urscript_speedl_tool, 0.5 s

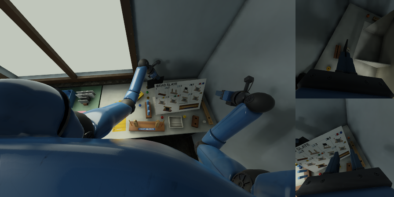R 434 492 316, 11 75 66, 99 0 -17, 34. L 88 661 593, 53 82 19, 34 0 -94, 3. Base. Camera 868, 0 87 50, 100 1 0

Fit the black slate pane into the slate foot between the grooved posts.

speedl(in_tool([0.000, -0.001, -0.001, 0.00, 0.00, 0.00]), a=5) # right
rq_move(162) # right
speedl(in_tool([-0.001, 0.000, 0.001, 0.00, 0.00, 0.00]), a=5) # left
rq_move(254) # left
set_base([-0.133, 0.166, -0.007])
